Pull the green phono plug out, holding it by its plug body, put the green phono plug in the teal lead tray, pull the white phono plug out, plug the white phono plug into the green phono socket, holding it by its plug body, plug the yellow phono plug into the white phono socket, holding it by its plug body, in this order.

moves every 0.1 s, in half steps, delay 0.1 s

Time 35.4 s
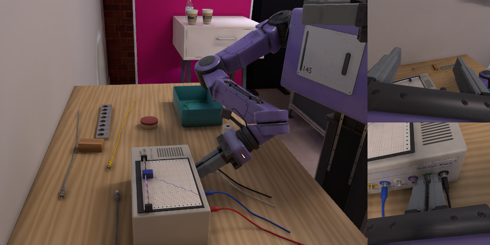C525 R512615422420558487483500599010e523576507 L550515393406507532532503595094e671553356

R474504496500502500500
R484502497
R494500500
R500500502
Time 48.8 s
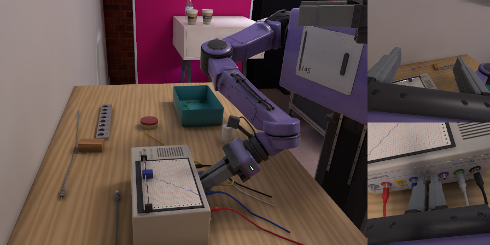C525 R514614408420558487483500599019e526559490 L549515392406507532533502595094e671552355

hold
hold
R506496502
R518486503
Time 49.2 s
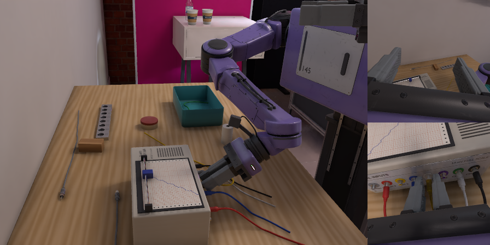C525 R515614409419558487483500599017e526559489 L549515392406507532532502595094e671553356

R534470506
R549450508
R561428510500500500540
R573408511500500500540
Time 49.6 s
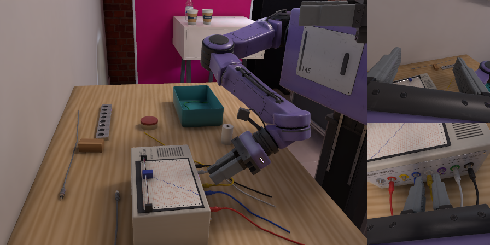C525 R522607410419558486483500599032e526553488 L549515392406507532533502595094e671553356

R579396512500502500528
R581392514
R571406513
R555428510502500500500
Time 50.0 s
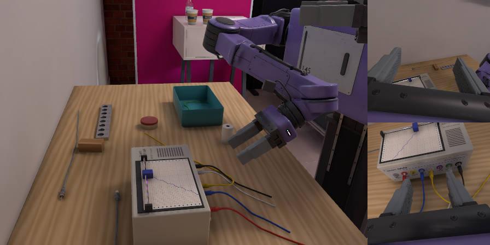C525 R535590412419558486483501599060e528539484 L549515392406507532533502595094e671553355

R534454506
hold
hold
hold
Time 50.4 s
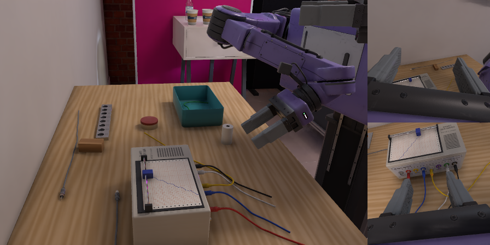C525 R539584412419558486483500599060e530535482 L549515392406507532533502595094e671553355

hold
hold
hold
hold
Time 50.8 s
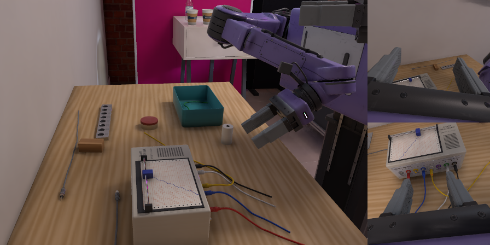C525 R539584412419558487483500599060e530535482 L549515392406507532533502595094e671553355

hold
hold
hold
hold
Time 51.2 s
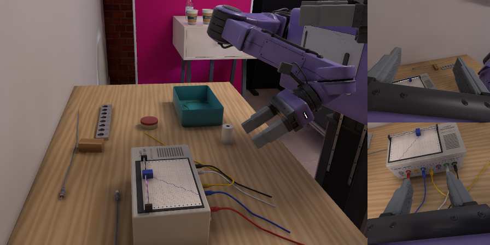C525 R539584412419558487483500599060e530535482 L549515392406507532533502595094e671553355

done
